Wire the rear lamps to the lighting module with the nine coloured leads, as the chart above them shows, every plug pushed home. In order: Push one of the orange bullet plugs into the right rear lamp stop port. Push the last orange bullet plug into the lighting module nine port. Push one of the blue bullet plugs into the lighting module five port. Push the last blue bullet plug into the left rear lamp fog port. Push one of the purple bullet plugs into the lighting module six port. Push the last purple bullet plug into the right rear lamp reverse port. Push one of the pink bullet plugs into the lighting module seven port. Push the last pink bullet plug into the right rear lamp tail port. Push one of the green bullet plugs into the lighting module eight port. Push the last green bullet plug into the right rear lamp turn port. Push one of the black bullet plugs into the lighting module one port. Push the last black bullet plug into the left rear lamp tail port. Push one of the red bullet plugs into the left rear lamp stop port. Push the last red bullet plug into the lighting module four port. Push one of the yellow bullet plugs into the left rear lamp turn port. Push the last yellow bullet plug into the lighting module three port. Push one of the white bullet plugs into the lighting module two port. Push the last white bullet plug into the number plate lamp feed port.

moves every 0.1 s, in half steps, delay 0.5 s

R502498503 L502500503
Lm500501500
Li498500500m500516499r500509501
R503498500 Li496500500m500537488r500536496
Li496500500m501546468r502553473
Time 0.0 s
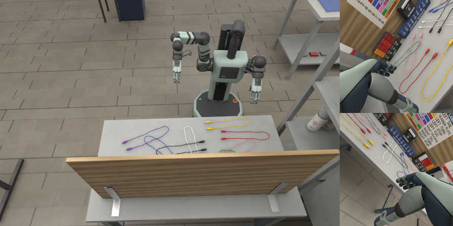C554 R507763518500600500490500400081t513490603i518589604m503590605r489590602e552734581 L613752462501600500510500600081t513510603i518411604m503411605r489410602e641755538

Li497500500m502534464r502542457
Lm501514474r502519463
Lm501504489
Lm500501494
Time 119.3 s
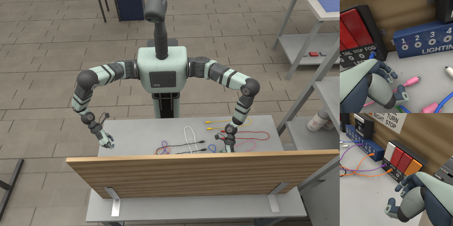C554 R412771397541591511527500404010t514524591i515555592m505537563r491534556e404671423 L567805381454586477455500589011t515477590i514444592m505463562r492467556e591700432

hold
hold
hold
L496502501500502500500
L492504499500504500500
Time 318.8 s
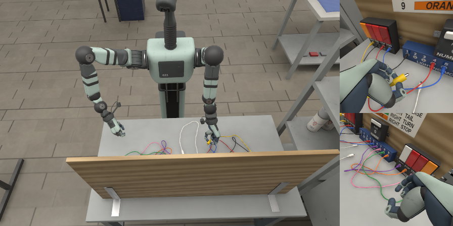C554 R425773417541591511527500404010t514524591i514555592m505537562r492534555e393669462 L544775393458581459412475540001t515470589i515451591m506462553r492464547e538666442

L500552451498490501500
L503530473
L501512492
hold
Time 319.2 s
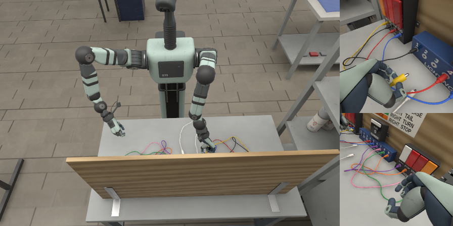C554 R425773416541591511527500404010t514524591i514555592m505537562r492534555e393669462 L542793379473578444405467500001t515470589i515451591m506462553r492464547e535687432

hold
L501498484501500502500
L501500467503498500500
L501500460
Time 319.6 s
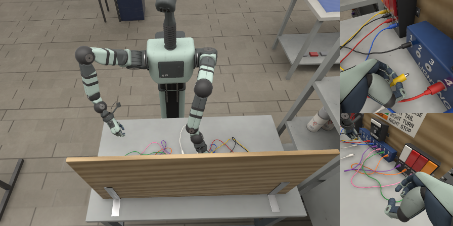C554 R425773417541591511527500404010t514524591i514555592m505537562r492534555e393669463 L541802370476578442406466493001t515470589i515451591m506462553r492464547e534697430

L501500463503498500500
L502498472
L503498481
L504498488
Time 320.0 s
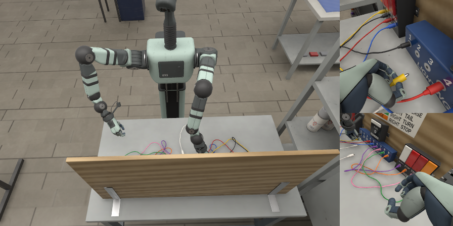C554 R425773417541591511527500404010t514524591i514555592m505537562r492534555e393669463 L541802368476578442406466493001t515470589i515451591m506462553r492464547e534699429

L503498490
hold
L502498499
hold
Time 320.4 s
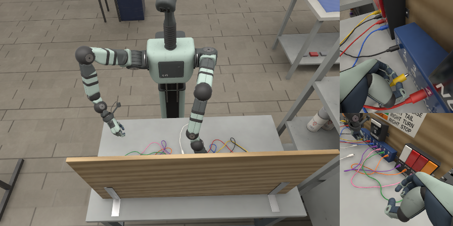C554 R425773417541591511527500404010t514524591i514555592m505537562r492534555e393669463 L541803361477579444406466491001t515470589i515451591m506462553r492464547e534703429

hold
L504494495497498500500
L504488492497496500500
L504486488494494499500
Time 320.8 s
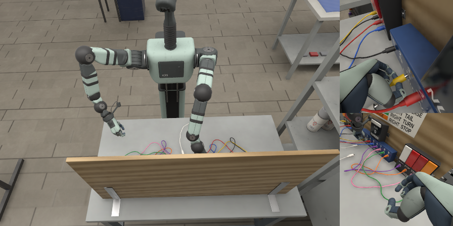C554 R425773417541591511527500404010t514524591i514555592m505537562r492534555e393669463 L541803359477579444406466491001t514470589i515451591m506462553r492464547e534704429

L504486485493494500500
L505488482492494499500t504483490i504518489
L503488481492494499500
L503490476492496499500
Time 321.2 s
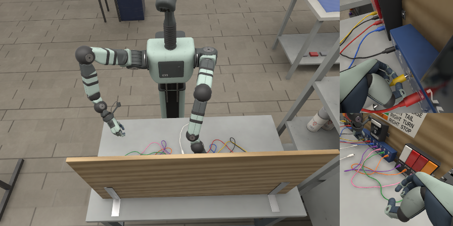C554 R425773417541591511527500404010t514524591i514555592m505537562r492534555e393669463 L541802359477579443406466490001t514470589i515451591m506462553r492464547e534705429

L503490476
L502492482
hold
hold
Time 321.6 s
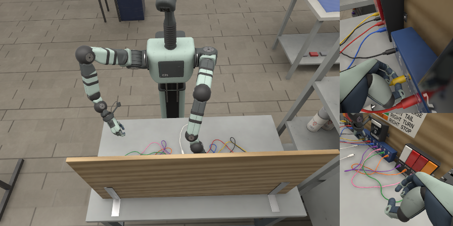C554 R425773417541591511527500404010t514524591i514555592m505537562r492534555e393669462 L541801358480577440407466488001t512470589i515450591m506462553r492464547e533706429

L501494492
L502494499t505488494i503513492m500501502r500501502
L502496503t504498499i501503497m500500505r500502505
L501496509t503505501i500495500m500502507r500501506
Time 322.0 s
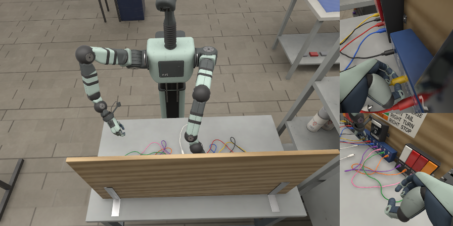C554 R425773417541591511527500404010t514524591i514555592m505537562r492534555e393669462 L541801356481576438407467487001t511470589i515450591m506462553r492464547e533707429

L499490530t502507501i499495500m500501504r500500506
L498478553499498498500t501507502i499495500m500500503r500501506
L497448558503492493500t500503501m500500504r500501506
L498420550507486485500i500499500r500501502
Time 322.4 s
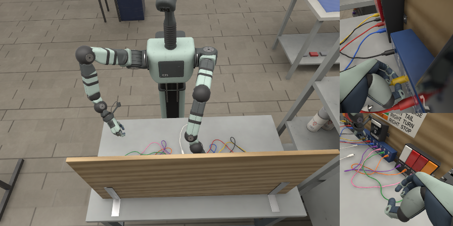C554 R425774416541591512527500404010t514524591i514555592m505537562r492534555e393669462 L541801357481576438407466487002t512470589i515450591m506463555r492465548e533706429

L497422541507486485500i500501500m500500502r500500499e484446516
L497442534506490491500
L500470522504494495500
hold
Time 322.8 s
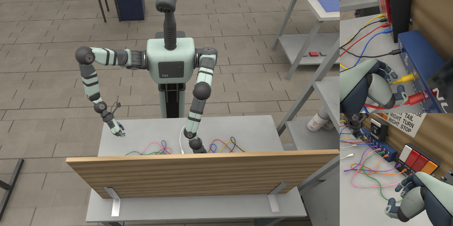C554 R425773417541591511527500404010t514523591i514555592m505537562r492534555e393669463 L541796364484576437406468485011t514477591i514444592m506464561r492466556e532697430

L502498503
hold
B499500499
B495496490
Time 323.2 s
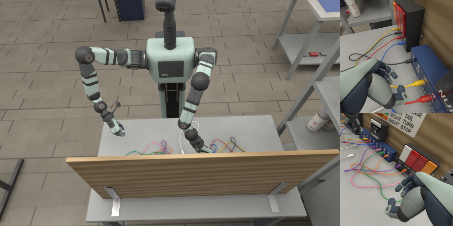C554 R424773417541591511527500404010t514523591i514555592m505537562r492534555e393669462 L541784371494579439406476478010t514477591i514444592m506464563r492466556e530689433

B486489473
B476482454
B469477442
B466476437
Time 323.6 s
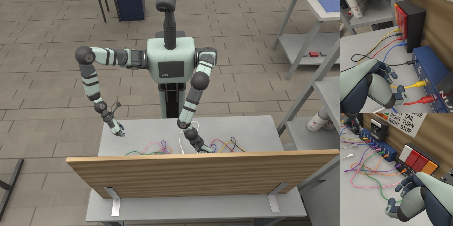C554 R425773417541591511527500404010t514524591i514555592m505537562r492534555e393669462 L541784371495579439406477477010t514477591i514444592m506464563r492466556e530688433

B468477440
B474481451
B484488469
B493495487
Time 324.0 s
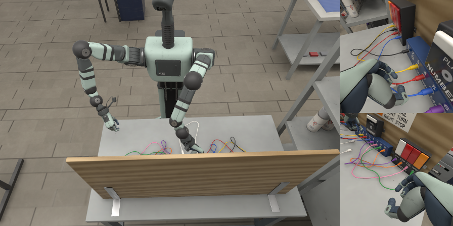C554 R408773433541591507516500401010t514524591i514555592m505537562r492534555e381668483 L518784375488579441404476488010t514477591i514444592m506464563r492466556e514687439

hold
hold
hold
hold
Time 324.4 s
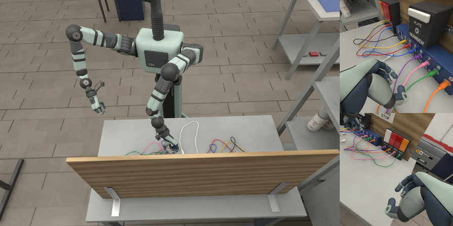C554 R388773460543590500502499400010t514523591i514555592m505537562r492534555e370669510 L488783386480579442403477502010t514477591i514444592m506464563r492466556e494688447

hold
hold
hold
hold
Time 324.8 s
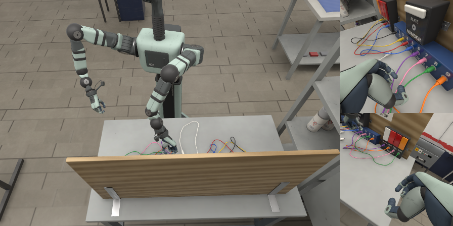C554 R389774458542591501502500400010t514524591i514555592m505537562r492534555e370669511 L489785384480580443403476502010t514477591i514444592m506464563r492466556e494688448

hold
L526508526502496496500
L548520552503490490500
L569532571506480481500
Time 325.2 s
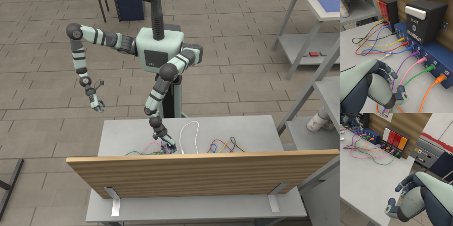C554 R388773459542591500501500400010t514523591i514555592m505537562r492534555e369669511 L488784385480579443403477502010t514477591i514444592m506464563r492466556e494688448

L576542574510474476500e501546484
L568554562512472475500
L554564543509476479500
L531562520507484485500e493574493
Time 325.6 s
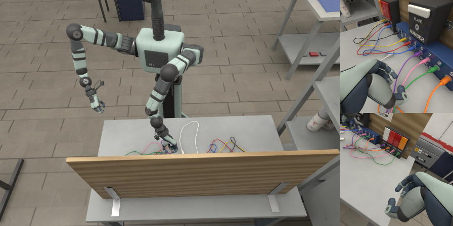C554 R388773459542591501501500400010t514524591i514555592m505537562r492534555e369669511 L493786390484581443402480499010t514477591i514444592m506464563r492466556e494687448

L515550504e500568493
L507528500500496497500e504544495
hold
L501500502
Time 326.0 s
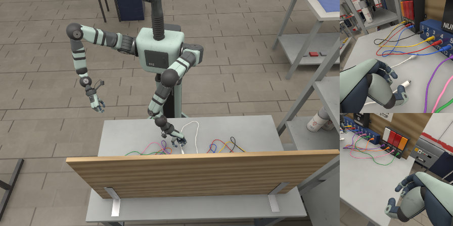C554 R388773459542591501501500400010t514523591i514555592m505537562r492534555e369669511 L507797402508585448402497480010t514477591i514444592m506464563r492466556e493699445

hold
Lt500499499i500502500
L503502498
L504506495t501493497i501506497m500500498r500500499
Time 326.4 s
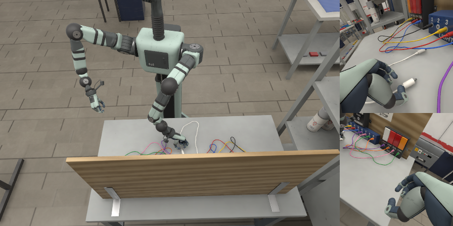C554 R388773459542591501501500400010t514524591i514555592m505537562r492534555e369669511 L509804403513586450403500476010t514477591i514444592m506464563r492466556e494707444

L505508494t500498500i500502500m499500500r500499500
L505506494501502502500t500497499i500503499m499500500r500500499
L505506494t500494498i501507498m500500498r500500498
L504506492t500501501i500499501m500500501r500500501
L505508494r500500501
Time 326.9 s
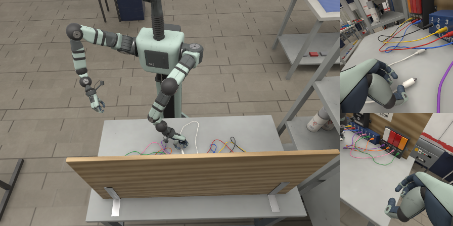C554 R388773459542591501501500400010t514524591i514555592m505537562r492534555e369669511 L509804402513585450403500476008t514476590i515446591m506464562r492466555e494708444

L505508494
L505508494
L505508497
L502508499
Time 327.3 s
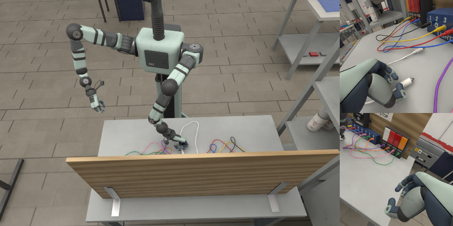C554 R388773459542591501501500400010t514524591i514555592m505537562r492534555e369669511 L509806400512586450403500477000t515470588i516452590m505464561r492466554e494710444

L503508500
L503510500
L503510500
L501510502
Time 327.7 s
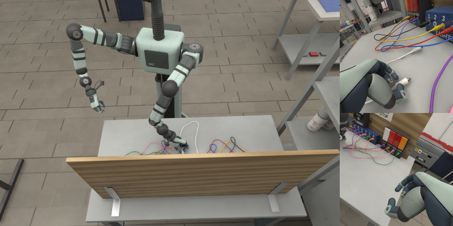C554 R388773459542591501501500400010t514523591i514555592m505537562r492534555e369669511 L510808399512586450403500477005t515474591i515448592m505464563r492466555e494712444

L503508500
L503510500
L501498502m500499500
hold
